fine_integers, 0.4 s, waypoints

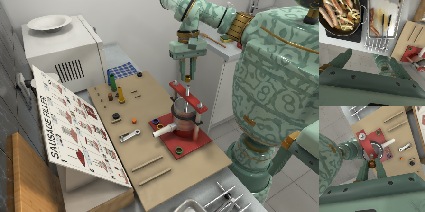R 370 -142 326, 5 20 -98, 97 -23 0, 21. L 477 324 412, 0 0 -100, 0 -100 0, 110. Base. Camera 741 336 730, -35 -65 -67, -88 48 -1
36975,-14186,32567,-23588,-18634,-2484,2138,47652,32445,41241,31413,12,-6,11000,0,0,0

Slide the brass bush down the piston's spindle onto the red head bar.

37168,-13836,32567,-23599,-18553,-2494,20,47623,32444,41254,31411,9,-15,11000,11,47,0
